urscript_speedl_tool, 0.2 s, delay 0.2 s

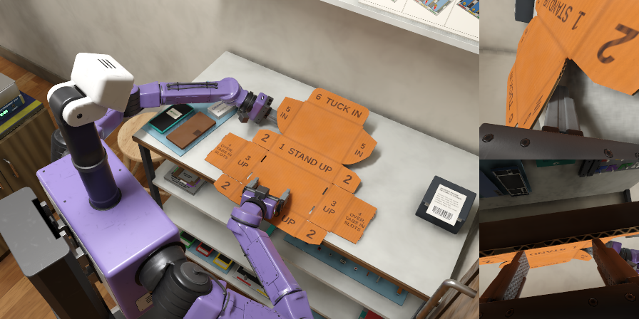R 93 1110 808, 39 42 82, -91 1 43, 90. L 151 1098 1069, 87 37 -32, -34 93 13, 0. Base. Camera 1131, 0 77 64, 100 0 0

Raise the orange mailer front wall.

speedl(in_tool([0.000, 0.000, 0.000, 0.00, 0.00, 0.00]), a=5) # right
rq_move(11) # right
speedl(in_tool([0.130, -0.100, -0.050, 0.00, 0.62, 0.27]), a=5) # left
rq_move(255) # left
set_base([0.000, 0.000, 0.00])
